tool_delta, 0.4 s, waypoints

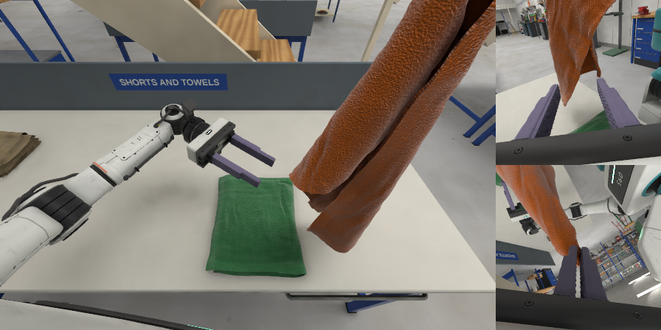R 194 -46 184, -85 53 -1, -35 -57 -74, 7. L 33 353 293, 84 17 -51, -52 0 -86, 60. Base. Head 9 49. Camera 1361, 0 75 66, 100 0 0

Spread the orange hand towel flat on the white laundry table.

R500502502499501498501 L498501500498500500500 B500500500
